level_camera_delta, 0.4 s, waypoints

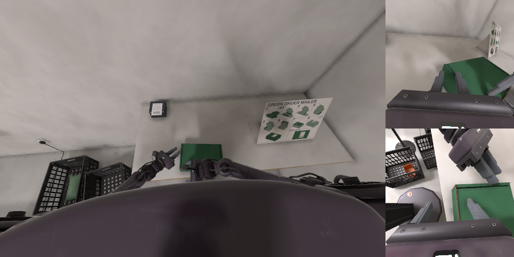R -25 753 167, -47 87 14, 2 -15 99, 85. L -95 750 295, 64 31 70, 76 -22 -61, 28. Base. Head -5 59. Camera 1635, 0 86 52, 100 0 0

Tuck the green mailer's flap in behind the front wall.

R502470502498499501460 L485464495499500507503 B500500500 E499500
